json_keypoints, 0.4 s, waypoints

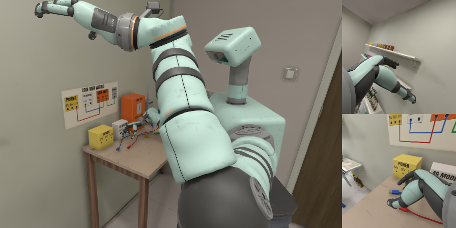R 475 -447 93, 21 68 -70, 95 -30 -1, 30, tips 13 11 105, 13 69 105, 5 37 62. L 472 213 664, 77 -61 -19, -63 -68 -38, 81, tips 13 10 103, 18 -89 104, 3 -89 105. Base. Camera 283 644 641, -5 -94 -33, -100 3 7
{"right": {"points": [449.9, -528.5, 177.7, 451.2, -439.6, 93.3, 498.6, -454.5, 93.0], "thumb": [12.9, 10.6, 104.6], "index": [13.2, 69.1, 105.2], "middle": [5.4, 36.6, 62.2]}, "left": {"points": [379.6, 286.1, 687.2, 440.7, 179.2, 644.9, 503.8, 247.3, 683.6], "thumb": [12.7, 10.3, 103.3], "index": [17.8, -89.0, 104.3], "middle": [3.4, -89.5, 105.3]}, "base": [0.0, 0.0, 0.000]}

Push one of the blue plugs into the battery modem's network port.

{"right": {"points": [486.4, -531.8, 144.1, 481.3, -445.2, 59.5, 514.9, -449.8, 59.5], "thumb": [12.9, 17.2, 104.6], "index": [13.2, 59.6, 105.3], "middle": [5.4, 36.6, 63.2]}, "left": {"points": [379.4, 286.0, 687.2, 440.5, 179.2, 645.0, 503.6, 247.3, 683.8]}}
